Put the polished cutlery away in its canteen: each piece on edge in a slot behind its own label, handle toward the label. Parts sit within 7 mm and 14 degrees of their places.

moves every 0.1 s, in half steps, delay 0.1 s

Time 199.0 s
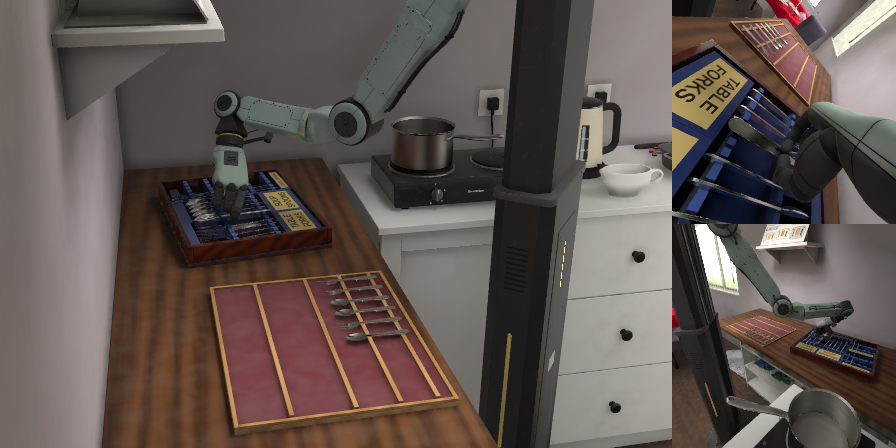C522 R438686712483598500517503402000t523544629i525567630m508554576r487552567e512621699

R500512500t500499500i500501500
hold
R499502502t500499500i500502500
Rt500498500
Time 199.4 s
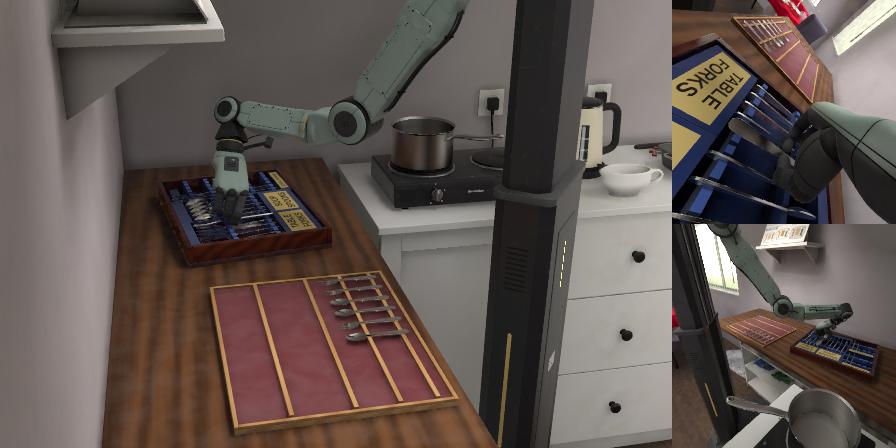C522 R438689712482598500517503402000t523543629i525568631m508554576r487552567e512621699

R499500502t500496500i500503500
R500500504t500497500i499503500
Ri499503500m500499504r500498504
R498498504m500499508r500497507
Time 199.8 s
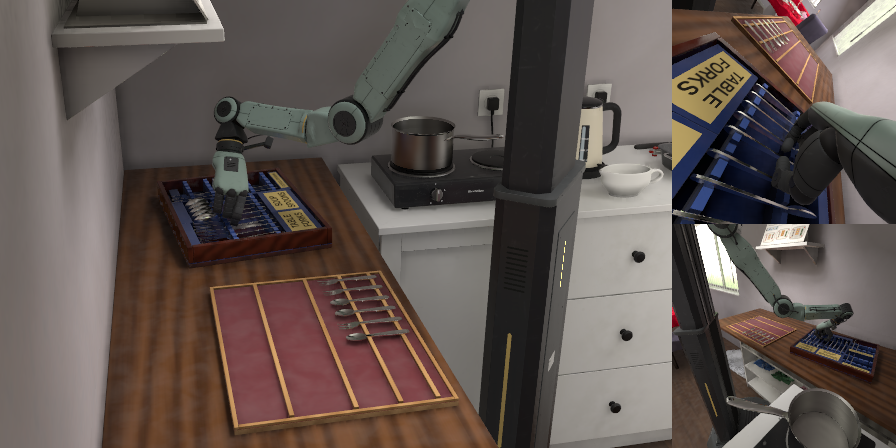C522 R438689713482598500517503402003t522540629i524571631m508553576r487552567e512621700

R497498505m500498509r500497508
R497496505m499500507r500499507
R497492505t500501500m499500506r500500505
R500486504m500500503
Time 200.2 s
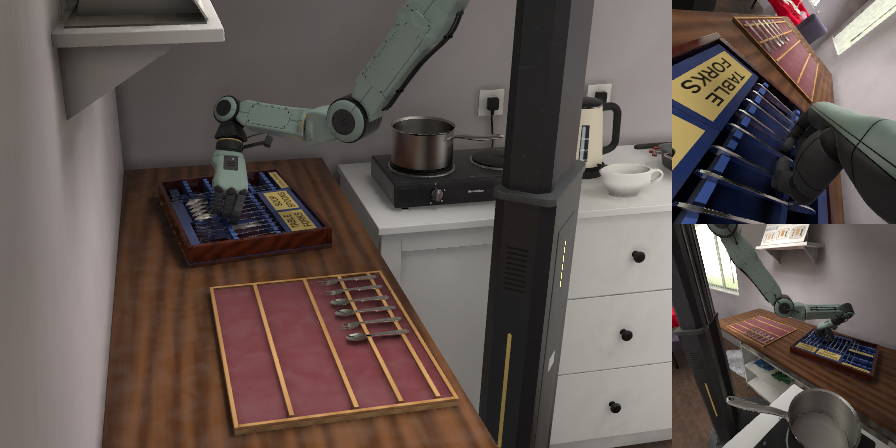C522 R438688714483598500517503402004t522539629i524572631m508552586r487548577e511620700

R501484503m500501503r500500502
R500490500m500501501
hold
hold
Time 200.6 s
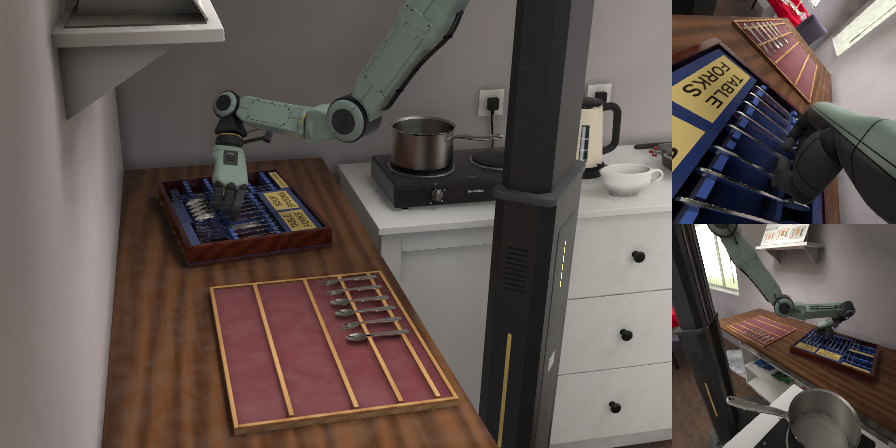C522 R438685715482598500517504402003t522540629i524572631m508552589r487548579e511620700

hold
R501476498500502500500
R503452493500504500500
R513448468499514497500
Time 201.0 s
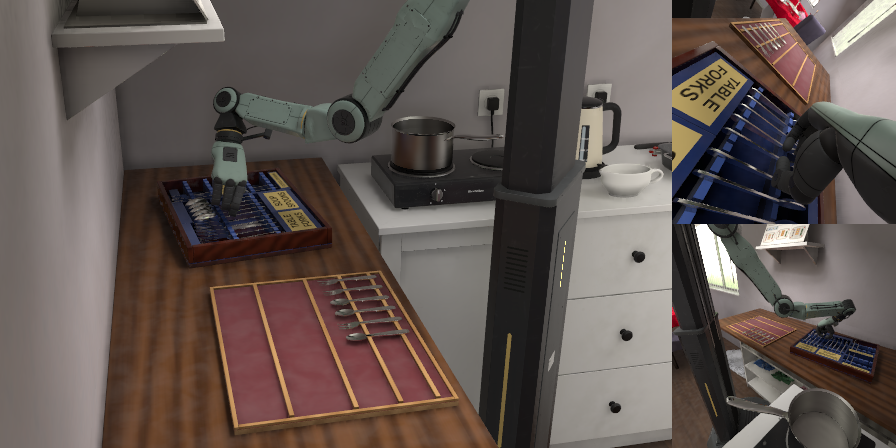C522 R438680714482598501516504401003t522540629i524572631m508552589r487548579e512621700

R522452444497524496500
R530460428497532496500
R536468415495538496500
R538476405494542495500t500499500i500501500
